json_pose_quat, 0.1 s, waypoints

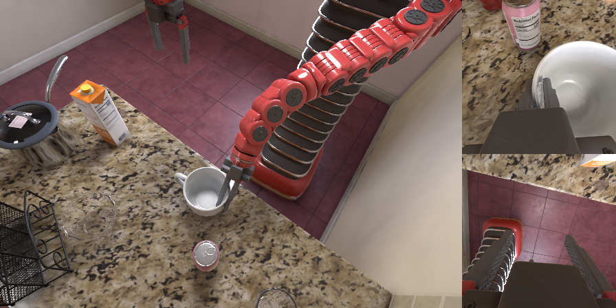R 590 -400 1215, 0 0 -100, 0 -100 0, 80. L 815 -96 986, 68 3 -73, 10 -99 4, 12. Camera 1004 -6 1623, -47 -21 -86, -50 86 6
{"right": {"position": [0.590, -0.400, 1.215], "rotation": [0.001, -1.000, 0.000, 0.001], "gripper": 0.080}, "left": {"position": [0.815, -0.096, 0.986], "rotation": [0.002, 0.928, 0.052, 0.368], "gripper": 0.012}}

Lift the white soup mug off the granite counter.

{"right": {"position": [0.598, -0.396, 1.214], "gripper": 0.046}, "left": {"position": [0.813, -0.099, 0.993], "rotation": [0.003, 0.928, 0.050, 0.370], "gripper": 0.000}}
